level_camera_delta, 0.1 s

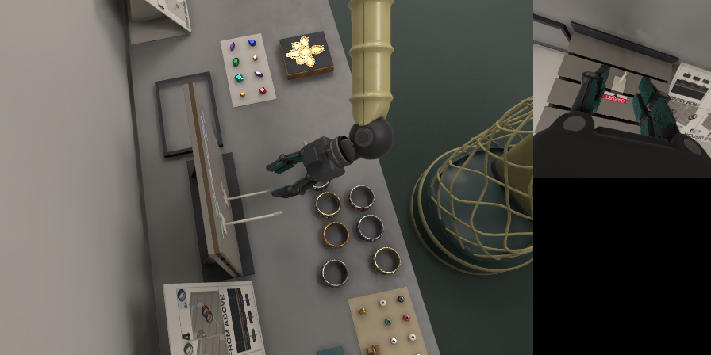R -6 893 313, -78 61 -16, 20 0 -98, 50. Base. Camera 1063, -4 94 34, 100 4 0

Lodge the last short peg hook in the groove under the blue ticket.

R543508530501500496501 B500500500
